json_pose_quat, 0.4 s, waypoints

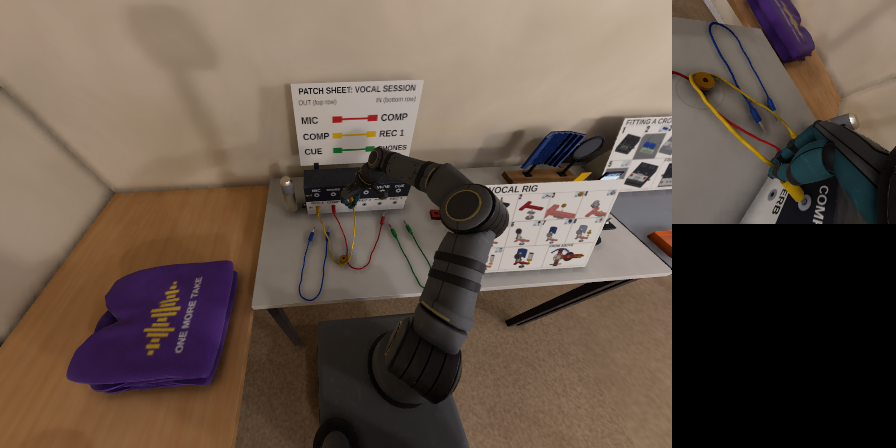R 555 52 107, 17 -15 -97, 0 99 -15, 0, tips 13 32 105, 18 41 105, 3 43 106. Base. Head -5 52. Camera 12 153 701, 61 -5 -79, -9 -100 0
{"arm": {"position": [0.555, 0.052, 0.107], "rotation": [0.084, -0.009, 0.993, -0.077], "gripper": 0.000, "thumb": [0.013, 0.032, 0.105], "index": [0.018, 0.041, 0.105], "middle": [0.003, 0.043, 0.106]}, "base": [0.000, 0.000, 0.000], "head": [-0.085, 0.909]}

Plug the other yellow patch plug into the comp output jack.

{"arm": {"position": [0.563, 0.050, 0.107], "rotation": [0.088, -0.006, 0.993, -0.077], "thumb": [0.019, 0.074, 0.079], "index": [0.014, 0.014, 0.088], "middle": [0.005, 0.027, 0.096]}}
